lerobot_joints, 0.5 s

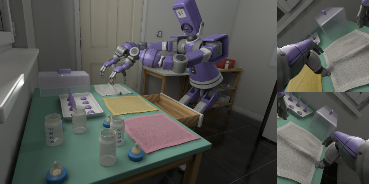R joints 113 39 -88 75 -121 56 -136, 692 -206 861, 1 0 -100, 100 1 1, 75, tips 15 1 124, 21 91 125, 4 91 125, -13 92 121. L joints 101 7 -65 63 33 -75 51, 690 -10 861, 1 0 -100, -100 -1 -1, 75, tips 15 -1 125, 21 -92 125, 4 -91 125, -13 -93 122. Torso joints 355. Base. Camera 1076 985 1142, -46 -84 -30, -89 46 7
{"right_j1.pos": 113.3, "right_j2.pos": 39.0, "right_j3.pos": -87.9, "right_j4.pos": 74.9, "right_j5.pos": -120.7, "right_j6.pos": 56.0, "right_j7.pos": -135.8, "right_grip.pos": 78, "right_thumb_x.pos": 14.6, "right_thumb_y.pos": 1.5, "right_thumb_z.pos": 124.5, "right_index_x.pos": 20.8, "right_index_y.pos": 91.4, "right_index_z.pos": 125.4, "right_middle_x.pos": 3.9, "right_middle_y.pos": 91.3, "right_middle_z.pos": 125.3, "right_ring_x.pos": -12.6, "right_ring_y.pos": 92.2, "right_ring_z.pos": 121.4, "left_j1.pos": 101.3, "left_j2.pos": 6.9, "left_j3.pos": -65.0, "left_j4.pos": 63.1, "left_j5.pos": 32.5, "left_j6.pos": -75.0, "left_j7.pos": 51.5, "left_grip.pos": 78, "left_thumb_x.pos": 14.9, "left_thumb_y.pos": -1.5, "left_thumb_z.pos": 124.5, "left_index_x.pos": 21.0, "left_index_y.pos": -91.7, "left_index_z.pos": 125.5, "left_middle_x.pos": 3.7, "left_middle_y.pos": -91.3, "left_middle_z.pos": 125.3, "left_ring_x.pos": -12.6, "left_ring_y.pos": -92.5, "left_ring_z.pos": 121.7, "t1.pos": 355.5, "forward.pos": 0.0, "left.pos": 0.0, "turn_left.pos": 0.0}

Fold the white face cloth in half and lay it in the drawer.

{"right_j1.pos": 110.3, "right_j2.pos": 36.9, "right_j3.pos": -88.5, "right_j4.pos": 70.7, "right_j5.pos": -122.2, "right_j6.pos": 52.2, "right_j7.pos": -136.0, "right_grip.pos": 79, "right_thumb_x.pos": 14.7, "right_thumb_y.pos": 0.9, "right_thumb_z.pos": 124.4, "right_index_x.pos": 20.7, "right_index_y.pos": 92.4, "right_index_z.pos": 125.1, "right_middle_x.pos": 3.9, "right_middle_y.pos": 92.0, "right_middle_z.pos": 125.0, "right_ring_x.pos": -12.7, "right_ring_y.pos": 93.0, "right_ring_z.pos": 121.1, "left_j1.pos": 99.1, "left_j2.pos": 5.4, "left_j3.pos": -65.5, "left_j4.pos": 58.3, "left_j5.pos": 30.8, "left_j6.pos": -70.2, "left_j7.pos": 50.9, "left_grip.pos": 80, "left_thumb_x.pos": 14.9, "left_thumb_y.pos": -0.8, "left_thumb_z.pos": 124.4, "left_index_x.pos": 21.5, "left_index_y.pos": -91.5, "left_index_z.pos": 125.6, "left_middle_x.pos": 3.6, "left_middle_y.pos": -92.3, "left_middle_z.pos": 125.0, "left_ring_x.pos": -12.5, "left_ring_y.pos": -92.2, "left_ring_z.pos": 121.8, "t1.pos": 355.5, "forward.pos": -0.1, "left.pos": 0.0, "turn_left.pos": 0.0}
